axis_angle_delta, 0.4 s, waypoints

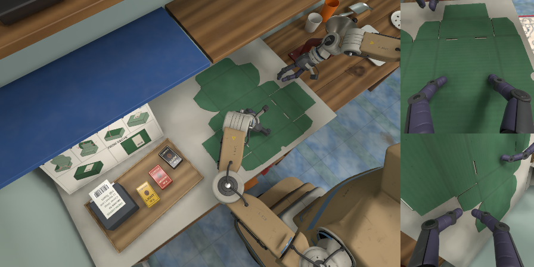R 584 -186 895, 26 56 -79, 32 72 62, 16, tips 0 -17 146, 0 16 146. L 485 11 867, 1 -63 -78, -100 -1 0, 80, tips 0 49 146, 0 -48 146. Base. Camera 249 485 1874, 31 -22 -93, -57 -82 0

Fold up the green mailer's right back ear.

right position: 0.1 0.2 0.0; rotation: -0.91 0.40 -0.03 0.9; gripper: 1.7; thumb: 0.0 0.0 0.0; index: 0.0 0.0 0.0
left position: -0.2 0.1 -0.8; rotation: 0.92 0.37 -0.10 0.6; gripper: 8.0; thumb: 0.0 0.0 0.0; index: 0.0 -0.1 0.2
base: 0.0 0.0 0.0
